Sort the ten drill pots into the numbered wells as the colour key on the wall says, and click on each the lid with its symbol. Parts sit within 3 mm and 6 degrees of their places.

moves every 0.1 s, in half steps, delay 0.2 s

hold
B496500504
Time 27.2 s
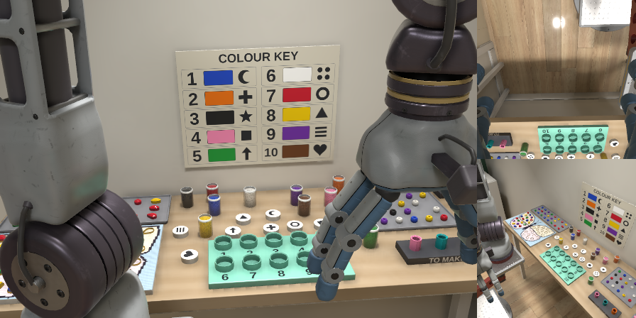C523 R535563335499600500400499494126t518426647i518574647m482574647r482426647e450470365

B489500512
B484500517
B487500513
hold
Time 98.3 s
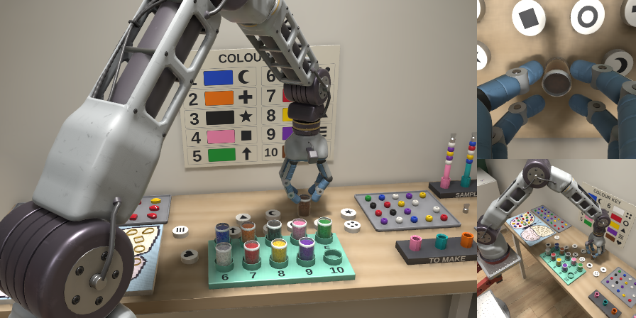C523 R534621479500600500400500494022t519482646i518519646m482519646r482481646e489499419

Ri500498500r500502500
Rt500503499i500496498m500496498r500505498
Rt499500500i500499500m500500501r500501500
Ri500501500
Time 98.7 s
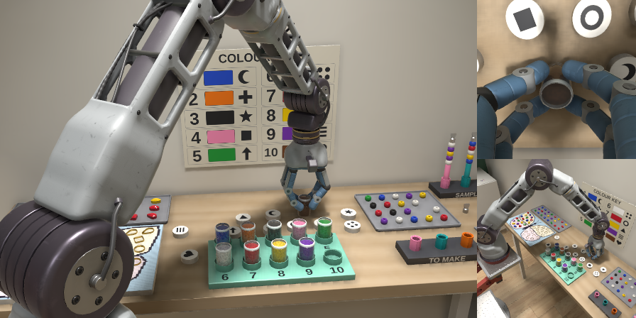C523 R534624479500600500400500494011t519486646i518513646m482514646r482486646e490501421

Rt500502500i500497499m500497499r500504499
R499496498
R500478493i500495498
R503454483t500502499i500496499m500497499
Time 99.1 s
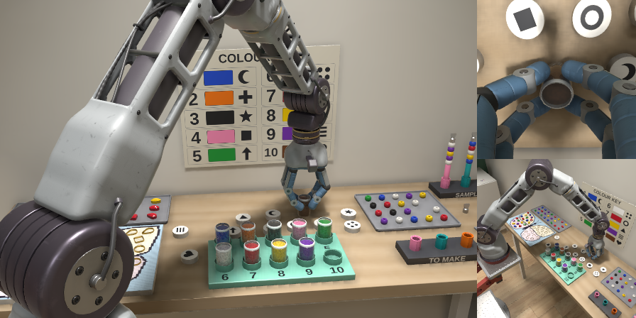C523 R534624479501600500400501494008t518488646i518512646m482513646r482488646e490501421

R507436461r500503499
R509430437
R511438416r500504499
R514450406
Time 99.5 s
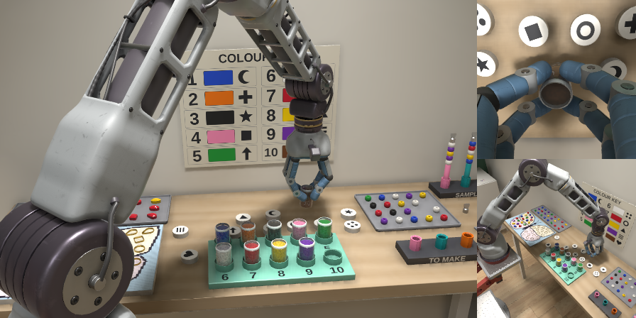C523 R535614474501600500400501494006t519489646i518511646m482511645r482489646e488496416

R515466401
R514476396r500503499
R514490396
R514502396
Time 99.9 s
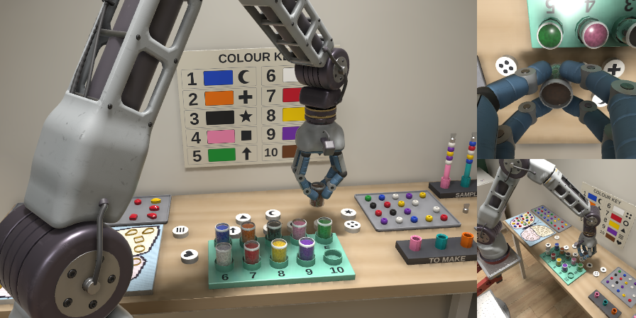C523 R538605454501600500400501494006t519489646i518511646m482511645r482490646e484486401

R514522409
R511536426
R506542454500500500500
R504538478
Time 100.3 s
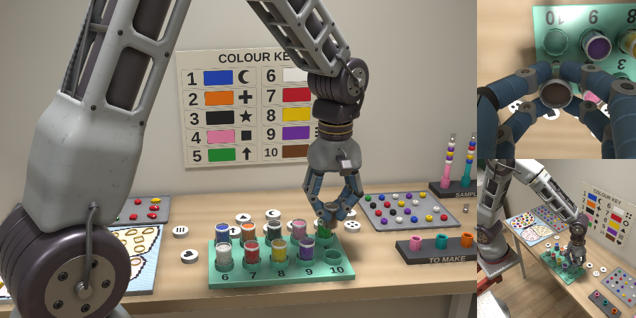C523 R541607434500600501400500494006t519489646i518511646m482511645r482490646e483481390

R501524494m500498500
hold
hold
hold
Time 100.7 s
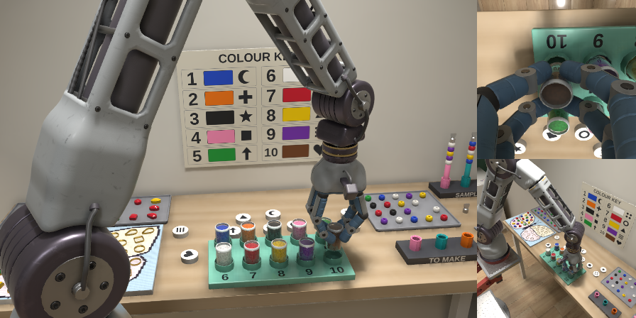C523 R541613430500600501400500494006t519489646i518511646m482511646r482490646e487483390

R500508500499500498500i500496499
R498520501498500497500
R498528501
R500528500
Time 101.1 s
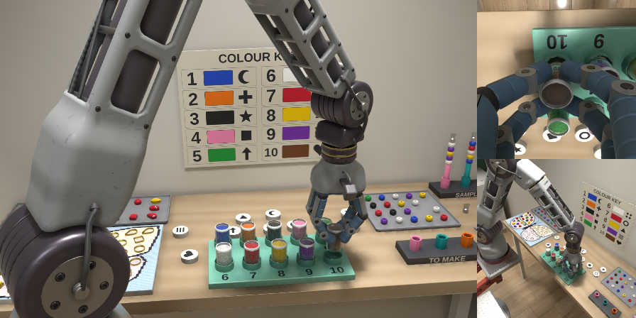C523 R541614430501600500400501494006t519489646i518511646m482512646r482490646e487483390

R500524500
R500520500
hold
R500504500
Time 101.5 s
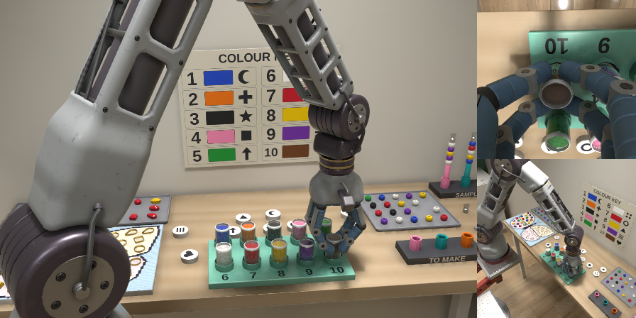C523 R541619430502600500400502494006t519489646i518510646m482511646r482490646e490485393

R500500500
hold
Ri500497499
Rt500501500i500499500m500499500r500501500
R500498500t500499500i500501500m500501500r500499500
hold
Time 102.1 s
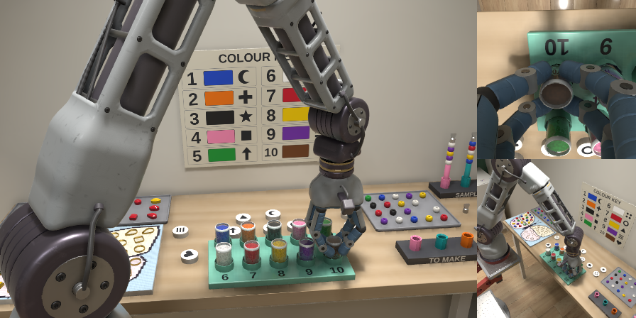C523 R541620430502600500400502494006t519489646i518510646m482511646r482490646e490485393

Rt500499500i500501500m500501500r500499500
Rt500498500i500501500m500502500r500499500
Rt500496500i500503500m500504500r500497500
Rt500493500i500509500m500507500r500491500
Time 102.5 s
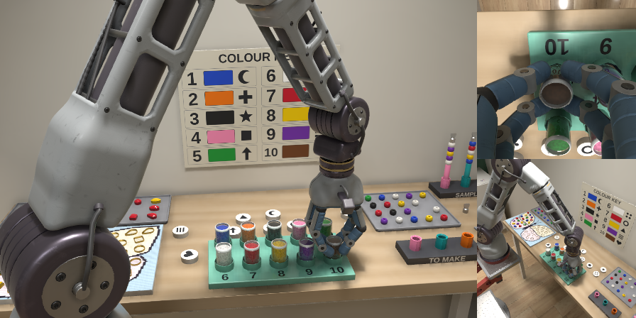C523 R541620430502600500400502494008t519488646i518512646m482512646r482488646e490485393

Ri500509500m500507500r500491500
Rt500498500i500503500m500502500r500497500
R500492500t500498500i500502500m500503500r500498500
R500478500t500495500i500504500m500505500r500496500
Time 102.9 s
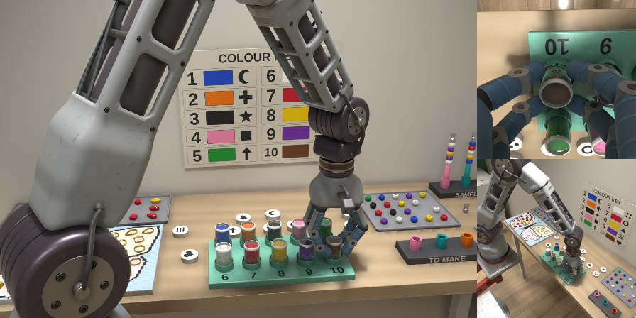C523 R541620430502600500400502494021t519482646i518518646m482518646r482482646e490485393

R496454508t500493500i500507500m500507500r500493500
R490432520t500494500
R476438542t500497500
R464468567t500499500
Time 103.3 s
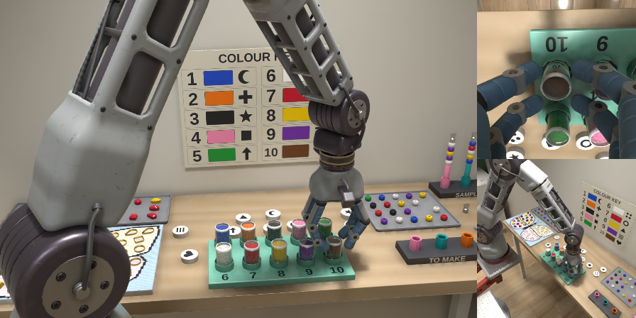C523 R541616430502600500400502494030t519477646i518523646m482523646r482478646e488484392

R456502583501500502500t500500501
R456518586
R456526583
R456530583
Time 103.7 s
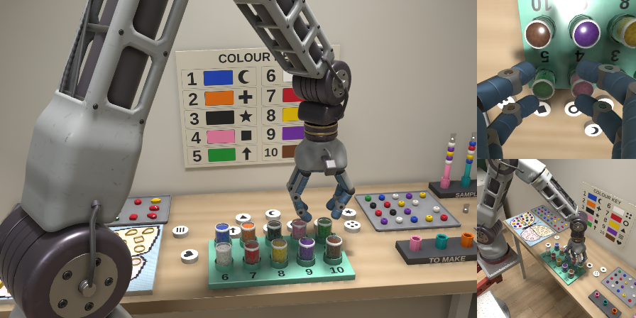C523 R534608443502600500400502494036t519474646i518526646m482526646r482474646e482482394

R456532583500500503500m500501500
R456534583
R459534576501500502500
R463532568
